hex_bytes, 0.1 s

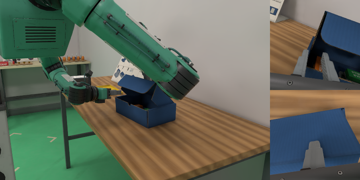R 53 202 1012, 24 95 18, 60 0 -80, 0. L -89 282 1068, 73 13 67, 68 -13 -72, 27. Base. Camera 392, 0 25 97, 100 0 0

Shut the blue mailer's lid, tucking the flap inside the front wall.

800800800800800800FFF84083C73B800800800BC3800800800
